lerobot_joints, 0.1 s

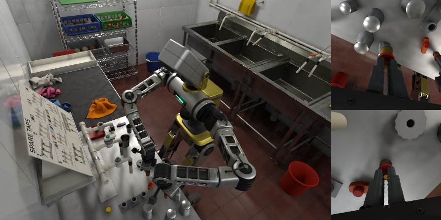R joints 84 -10 -112 79 -92 69 -45, 355 115 48, 0 0 -100, -70 -71 0, 8. L joints 106 70 -105 105 -76 97 -130, 376 338 222, -20 -5 -98, 26 -97 -1, 8. Torso joints 428. Base. Camera 643 662 1095, -41 -61 -68, -86 51 7
{"right_j1.pos": 83.9, "right_j2.pos": -10.2, "right_j3.pos": -112.1, "right_j4.pos": 78.8, "right_j5.pos": -92.0, "right_j6.pos": 68.6, "right_j7.pos": -44.9, "right_grip.pos": 7, "left_j1.pos": 106.3, "left_j2.pos": 69.6, "left_j3.pos": -105.1, "left_j4.pos": 104.8, "left_j5.pos": -75.8, "left_j6.pos": 96.8, "left_j7.pos": -130.2, "left_grip.pos": 7, "t1.pos": 428.1, "forward.pos": 0.0, "left.pos": 0.0, "turn_left.pos": 0.0}

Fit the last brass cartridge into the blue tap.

{"right_j1.pos": 84.6, "right_j2.pos": -10.0, "right_j3.pos": -111.5, "right_j4.pos": 79.4, "right_j5.pos": -91.6, "right_j6.pos": 69.0, "right_j7.pos": -44.7, "right_grip.pos": 0, "left_j1.pos": 106.3, "left_j2.pos": 69.6, "left_j3.pos": -105.0, "left_j4.pos": 104.8, "left_j5.pos": -75.8, "left_j6.pos": 96.8, "left_j7.pos": -130.1, "left_grip.pos": 0, "t1.pos": 428.1, "forward.pos": 0.0, "left.pos": 0.0, "turn_left.pos": 0.0}
